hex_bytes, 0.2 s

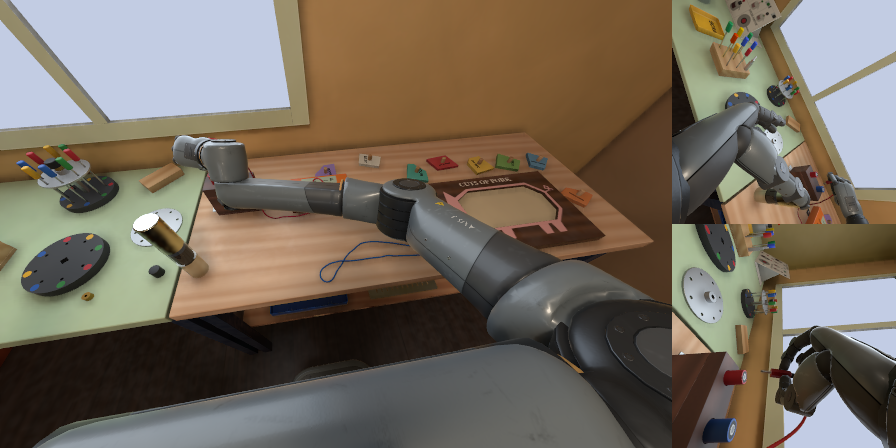R -353 376 494, -20 63 75, -95 -30 0, 0, tips 16 35 107, 25 55 109, 6 45 63, -14 43 56. L -551 244 114, 48 18 86, 83 -41 -38, 96, tips 17 13 122, 29 -106 124, 6 -107 125, -18 -107 121. Base. Head -9 53. Camera 602, 0 80 60, 100 0 0

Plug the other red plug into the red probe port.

7289048D87396DB6EDFFF800800800800800800800800800800800800800800800800800800000800800800800800800800800800800800800800800800800800
